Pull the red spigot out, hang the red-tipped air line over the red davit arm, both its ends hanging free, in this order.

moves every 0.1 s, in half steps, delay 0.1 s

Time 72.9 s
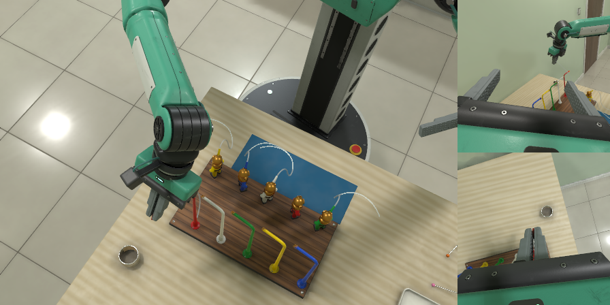C562 R473715327473592470419495558004e467672435 L592663338405507471476538589110e684731397

R498582492521502499500
R509580505526502499500
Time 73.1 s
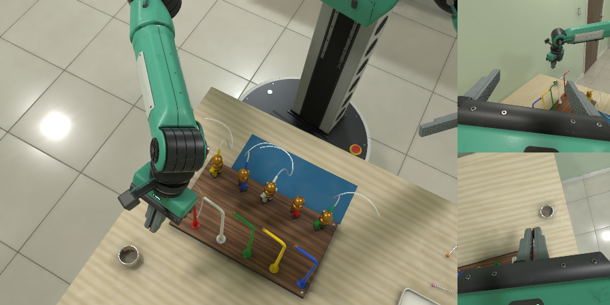C562 R473725326473594478419491558004e473674431 L592663338405507471476538589110e684731397

R516578515530504497500
R521566525532504498500
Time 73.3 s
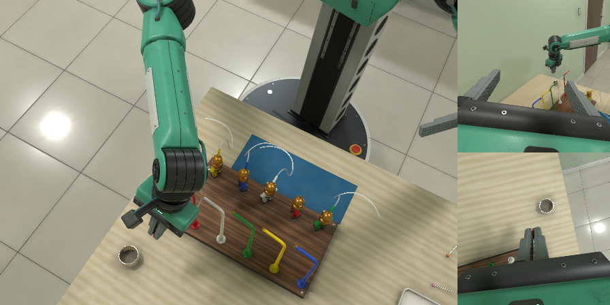C562 R474734327474596489420485558004e481676426 L592663338405507471476538589110e684731397

R524550531530504499500
R521532530526504499500
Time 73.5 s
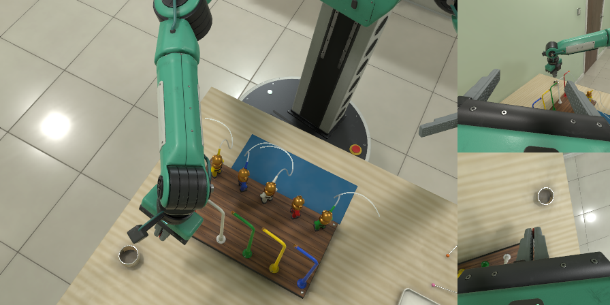C562 R477740330475597501420479557004e490677423 L592663338405507471476538589110e684731397

R516518525520504499500
R509506518511504499500
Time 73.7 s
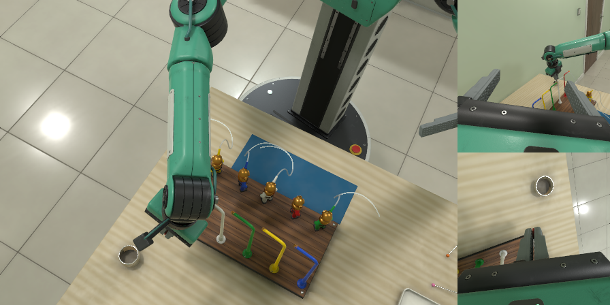C562 R479742332476597509421475556004e497677420 L592663338405507471476538589110e684731397

hold
R499496507500500500500
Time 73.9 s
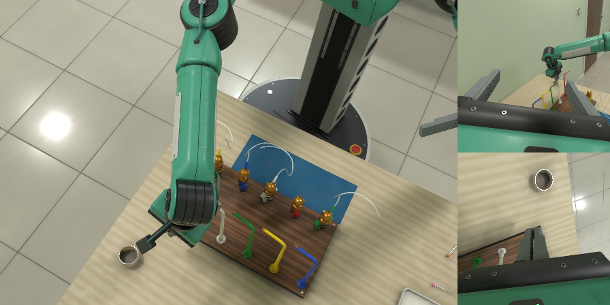C562 R479742332476596511422474557004e499677419 L592663338405507471476538589110e684731397

hold
hold
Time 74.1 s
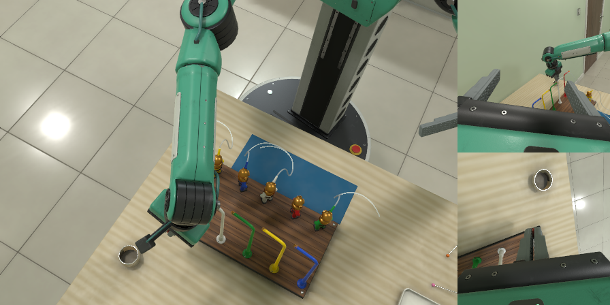C562 R479742332476596511422474556004e499677419 L592663338405507471476538589110e684731397

hold
hold
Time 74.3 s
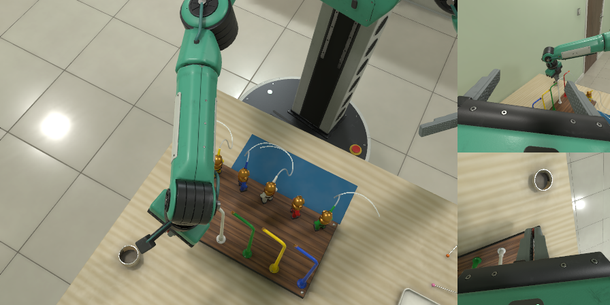C562 R479742332476596511422474556004e499677419 L592663338405507471476538589110e684731397

hold
hold
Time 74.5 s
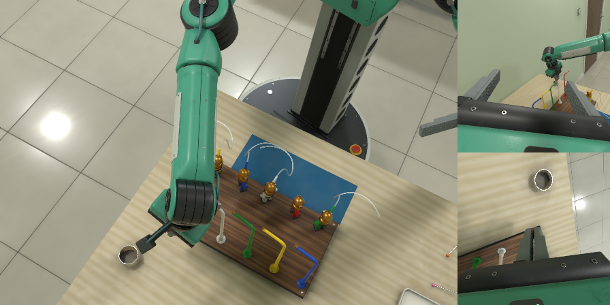C562 R479742332476596511422474556004e499677419 L592663338405507471476538589110e684731397

hold
hold
